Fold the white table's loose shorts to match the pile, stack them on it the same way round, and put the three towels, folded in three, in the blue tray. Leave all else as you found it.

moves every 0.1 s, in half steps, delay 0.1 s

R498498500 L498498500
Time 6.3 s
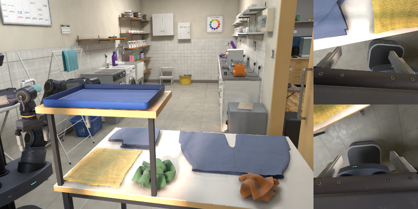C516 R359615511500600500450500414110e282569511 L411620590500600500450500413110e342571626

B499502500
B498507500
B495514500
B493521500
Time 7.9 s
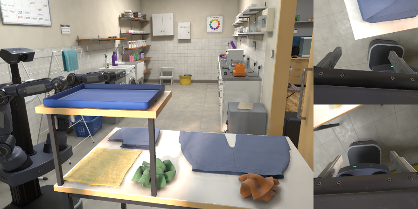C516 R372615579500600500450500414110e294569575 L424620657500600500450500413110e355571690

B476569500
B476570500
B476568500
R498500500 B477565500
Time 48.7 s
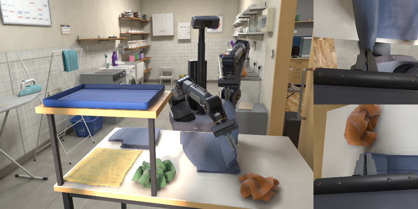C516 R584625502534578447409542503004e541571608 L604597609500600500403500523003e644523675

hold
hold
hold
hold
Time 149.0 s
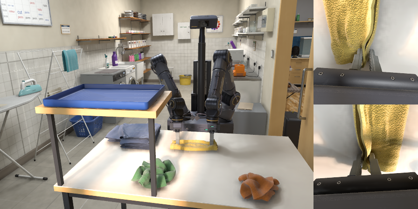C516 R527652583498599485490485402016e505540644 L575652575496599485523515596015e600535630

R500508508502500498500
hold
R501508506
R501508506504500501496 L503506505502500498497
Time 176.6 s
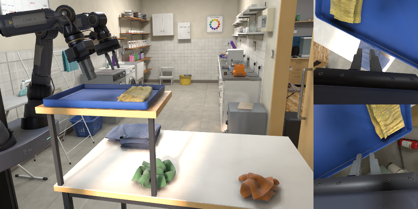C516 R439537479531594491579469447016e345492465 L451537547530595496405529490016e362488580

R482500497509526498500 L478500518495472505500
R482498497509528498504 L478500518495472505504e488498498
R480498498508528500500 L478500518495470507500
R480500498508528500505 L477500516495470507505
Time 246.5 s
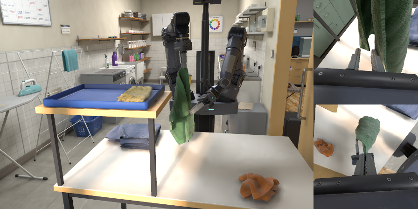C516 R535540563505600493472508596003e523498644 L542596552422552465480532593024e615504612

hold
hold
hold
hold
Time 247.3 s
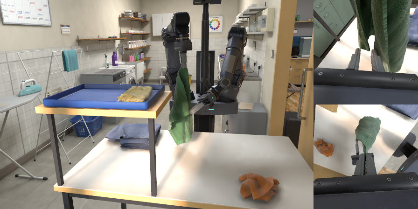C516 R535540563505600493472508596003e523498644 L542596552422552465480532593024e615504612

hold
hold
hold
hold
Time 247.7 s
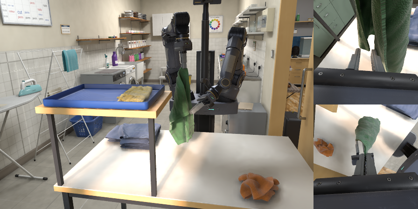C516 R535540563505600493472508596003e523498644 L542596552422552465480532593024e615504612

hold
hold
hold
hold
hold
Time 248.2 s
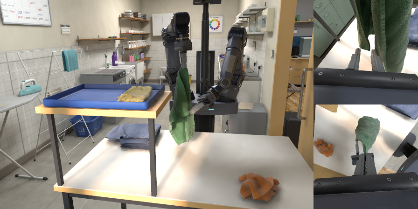C516 R535540563505600493472508596003e523498644 L542596552422552465480532593024e615504612

hold
hold
hold
hold
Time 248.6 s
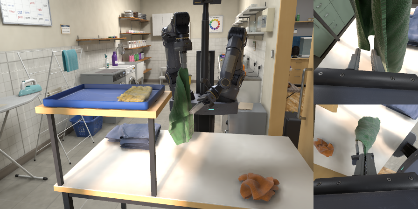C516 R535540563505600493472508596003e523498644 L542596552422552465480532593024e615504612

hold
hold
hold
hold
hold
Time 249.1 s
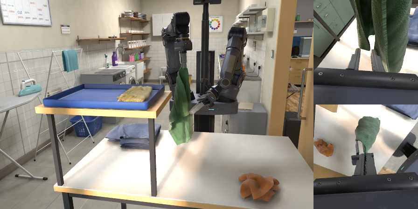C516 R535540563505600493472508596003e523498644 L542596552422552465480532593024e615504612

hold
hold
hold
hold
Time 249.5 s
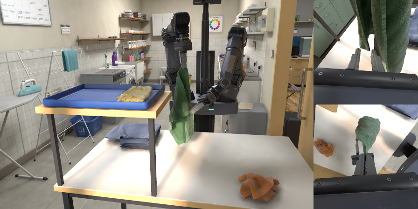C516 R535540563505600493472508596003e523498644 L542596552422552465480532593024e615504612

L502498502
L507492505
L515486509
L522476510
L526470511500502502500
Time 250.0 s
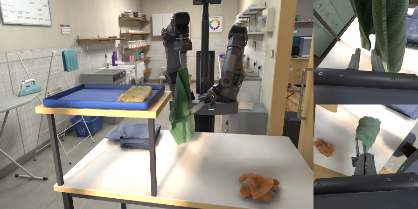C516 R535540563505600493472508596003e523498644 L544594553422552465480532593024e616503613

L521472510505504505500
L513478508511506506500
L507480505513506508500
L507482505513508508500
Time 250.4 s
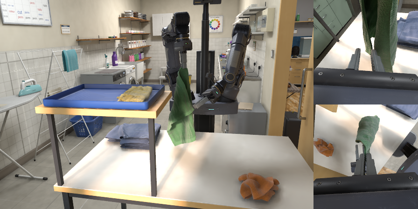C516 R535540563505600493472508596003e523498644 L547589554419551470482527595024e622500615

L507480505515508509500
L507480505515506509500
L505478505512506510500
L505480505513508508500
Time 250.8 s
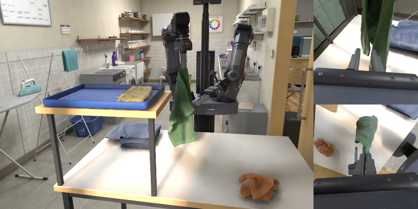C516 R535540563505600493472508596003e523498644 L549585555414548479485516598024e624500615

L503480505513508508500
L503480505513508508500
L503478507513508508500
L503476507513506508500
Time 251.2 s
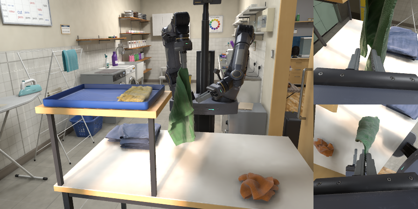C516 R535540563505600493472508596003e523498644 L550581555411543489490506599024e626501614

L499466506509504506500
L497456504504502503503
L495450505
L493452505500500500504
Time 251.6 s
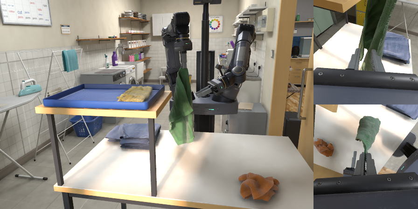C516 R535540563505600493472508596003e523498644 L549574556409541493493500600024e627500615

L493460503
L495474503
L497486504
hold
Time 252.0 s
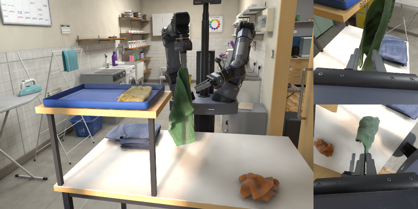C516 R535540563505600493472508596003e523498644 L548566556409541493493500600028e628497619

hold
hold
L500498502
hold
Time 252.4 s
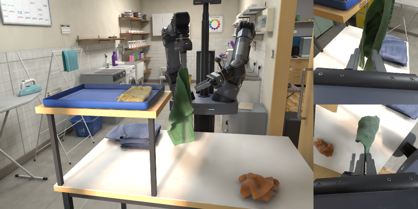C516 R535540563505600493472508596003e523498644 L548566556409541493493500600028e629497619

hold
hold
hold
hold
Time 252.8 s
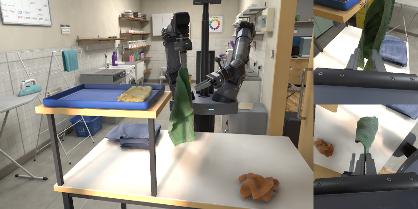C516 R535540563505600493472508596003e523498644 L548566556409541493493500600028e628497619

hold
hold
hold
hold
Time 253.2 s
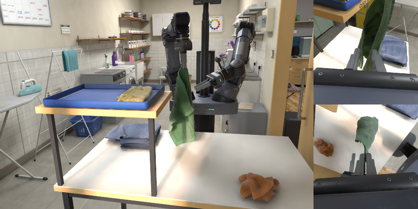C516 R535540563505600493472508596003e523498644 L548566556409541493493500600028e628497619

hold
hold
hold
hold
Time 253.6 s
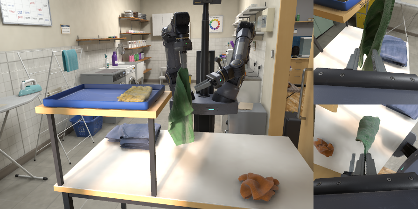C516 R535540563505600493472508596003e523498644 L548566556409541493493500600028e628497619

hold
hold
hold
hold
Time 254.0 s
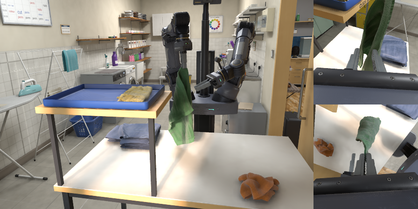C516 R535540563505600493472508596003e523498644 L548566556409541493493500600028e628497619

hold
hold
hold
hold
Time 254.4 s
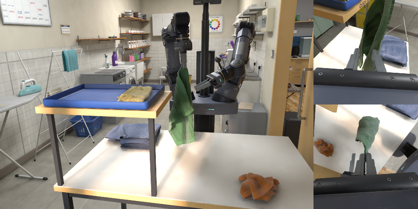C516 R535540563505600493472508596003e523498644 L548566556409541493493500600028e628497619

hold
hold
hold
hold
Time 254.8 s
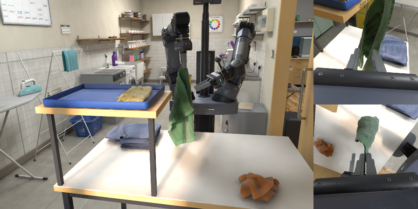C516 R535540563505600493472508596003e523498644 L548566556409541493493500600028e628497619

hold
hold
hold
hold
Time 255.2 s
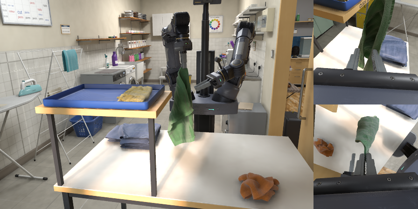C516 R535540563505600493472508596003e523498644 L548566556409541493493500600028e628497619

hold
hold
hold
hold
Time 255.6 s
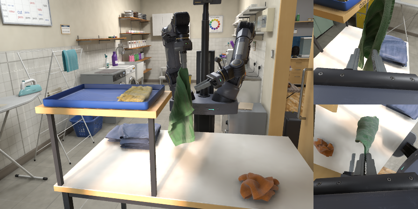C516 R535540563505600493472508596003e523498644 L548566556409541493493500600028e628497619

hold
hold
hold
hold
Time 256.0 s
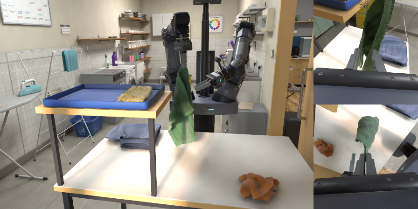C516 R535540563505600493472508596003e523498644 L548566556409541493493500600028e628497619

hold
hold
hold
hold
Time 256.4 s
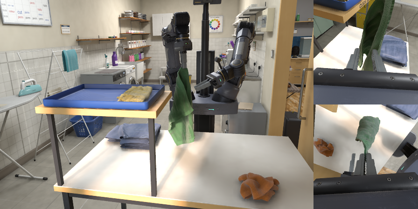C516 R535540563505600493472508596003e523498644 L548566556409541493493500600028e628497619

hold
hold
L494498497500502500503
L489500492500502500505
L484500489498504500500
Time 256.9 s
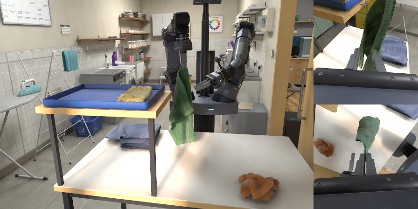C516 R535540563505600493472508596003e523498644 L547566556409541494493500600028e628497618

L480498488498504502506
L476500489500504502500
L475504493
L474508497
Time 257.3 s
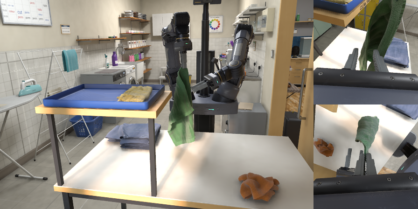C516 R535540563505600493472508596003e523498644 L543567553409540496496500600034e625500615

L476508499
L475510501
L475510501
L473510503e475510493
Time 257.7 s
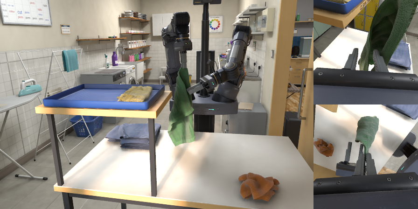C516 R535540563505600493472508596003e523498644 L537569552409540496496500600034e622502613

L475508503
L477506502
L484506501
hold
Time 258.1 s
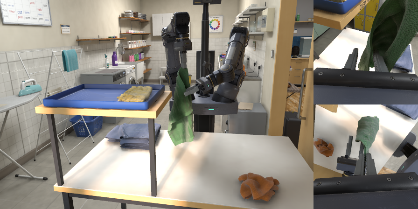C516 R535540563505600493472508596003e523498644 L532571552409540496496500600034e618503612

hold
hold
hold
hold
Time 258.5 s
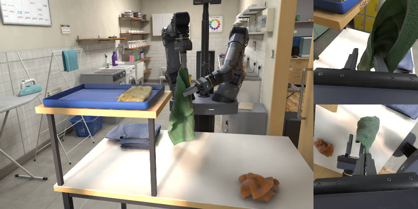C516 R535540563505600493472508596003e523498644 L531572552409540496496500600034e617504611

L502506502500498498500
L504514503
L506522501500496498500
L506526501500496498500
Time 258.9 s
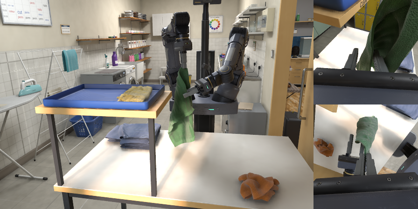C516 R535540563505600493472508596003e523498644 L532574552409541495495500600034e617504611

L506528501500494498500
L508530501499494496500
L508530501499494496500
L508528501500494498500
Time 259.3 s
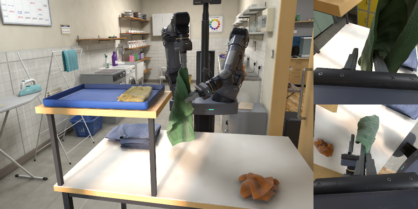C516 R535540563505600493472508596003e523498644 L533580552410543492491500600034e617505610

L510528502501494496500
L512528502501492494500
L510528502501492494500
L510528502499492494500
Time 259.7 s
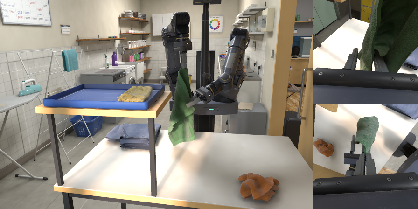C516 R535540563505600493472508596003e523498644 L535586552412546487485500599034e617506609

L512528500501492494500
L514528501501494496500
L513522498501494496500e493506495
L510516500e492504499
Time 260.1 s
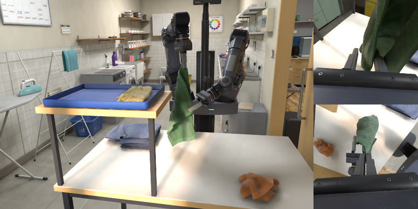C516 R535540563505600493472508596003e523498644 L538593551415549483481500598034e617507608

L504506501
L502502502500498500500
hold
hold
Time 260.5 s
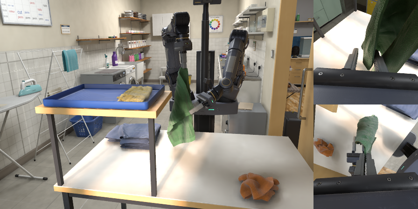C516 R535540563505600493472508596003e523498644 L538594551415550482479500598034e616507608

hold
hold
hold
L500498500
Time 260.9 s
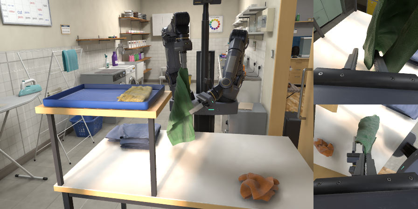C516 R535540563505600493472508596003e523498644 L538594551415550482479500598034e616507608

hold
hold
hold
hold
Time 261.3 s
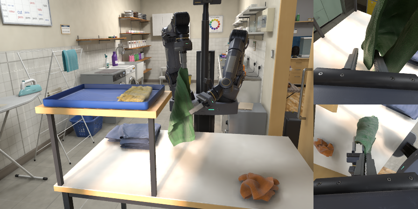C516 R535540563505600493472508596003e523498644 L538594551415550482479500598034e616507608

hold
L506496503
L511494506
L517492507
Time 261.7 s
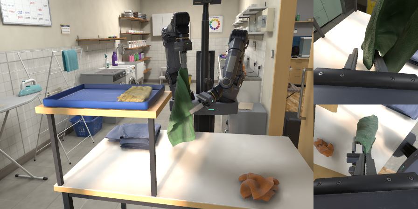C516 R534540563505600493472508596003e523498644 L539594551415550482479500598034e616507608

L519494508
L517494507
L513494507500500500497
L507496507
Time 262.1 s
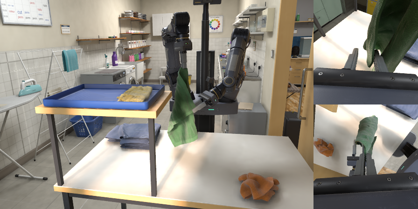C516 R535540563505600493472508596003e523498644 L542593552415550481479500598034e619505609

L501498506500500500497
L499498506500500500497
L499498506498500500497
L499498506
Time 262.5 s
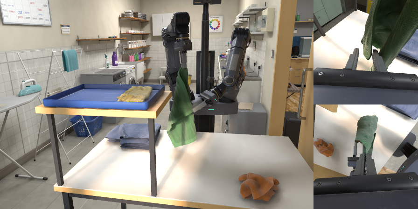C516 R535540563505600493472508596003e523498644 L543593553415550481478500598031e619505610

L499498506500500500497
hold
L501498504500500500497
hold
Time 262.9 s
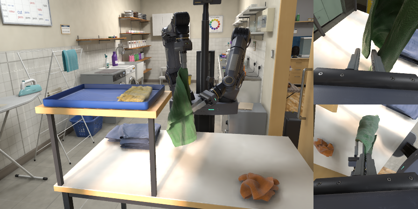C516 R535540563505600493472508596003e523498644 L543593554415550481478500598022e619505610

L500498502500500500497
hold
L502500502500502500497
L502500502
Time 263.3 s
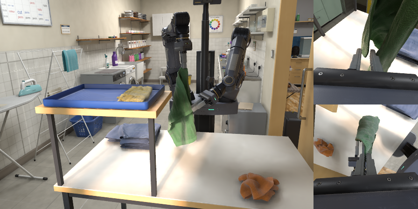C516 R535540563505600493472508596003e523498644 L543592554415550481479500598016e619505610

L502498502500500500497
L500498502
L500498502500500500497
hold
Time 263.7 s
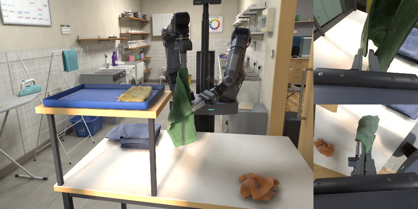C516 R535540563505600493472508596003e523498644 L543593554415550482479500598010e619505610

L502498502500500500497
hold
L500498502500500500497
hold
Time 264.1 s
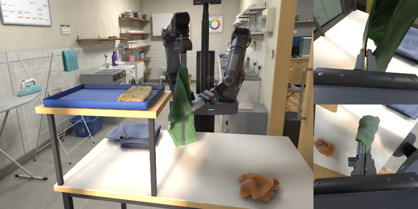C516 R535540563505600493472508596003e523498644 L543592554415550482479500598002e619505610

hold
hold
hold
L502498502498500500506
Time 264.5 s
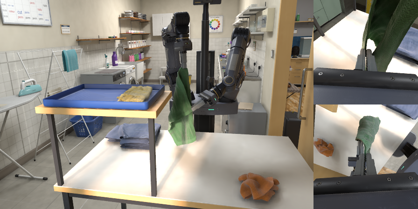C516 R535540563505600493472508596003e523498644 L543592554415550482479500598002e619505610

hold
hold
hold
hold
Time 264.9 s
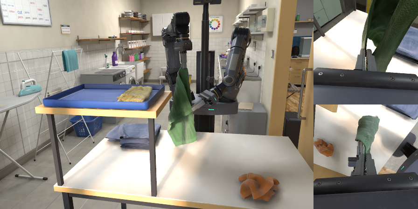C516 R535540563505600493472508596003e523498644 L543592554415550482479500598003e619505610

hold
hold
hold
hold
hold
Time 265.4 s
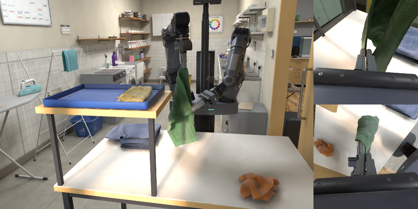C516 R535540563505600493472508596003e523498644 L543592554415550482479500598003e619505610

hold
hold
hold
hold
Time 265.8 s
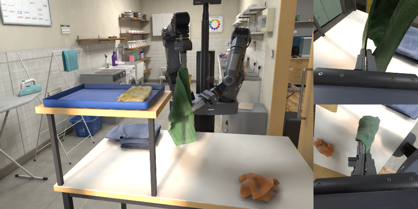C516 R535540563505600493472508596003e523498644 L543592554415550482479500598003e619505610

hold
hold
hold
hold
